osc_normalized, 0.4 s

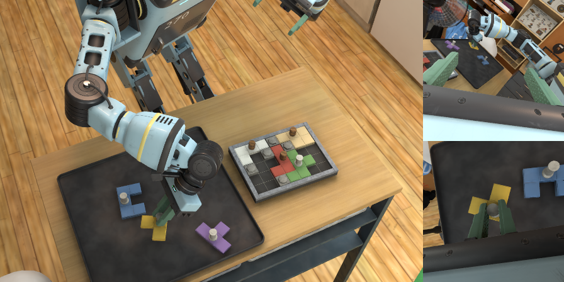R 548 -494 899, -19 -56 -81, -94 34 -1, 17. L 404 46 1125, 18 -98 -7, -91 -19 36, 110. Base. Camera 1064 -821 1984, -44 42 -79, 69 72 0

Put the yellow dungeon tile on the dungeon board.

[-0.001, 0.000, 0.082, 0.000, 0.000, 0.000, 0.99, 0.000, 0.000, 0.000, 0.000, 0.000, 0.000, -1.00, 0.000, 0.000, 0.000]
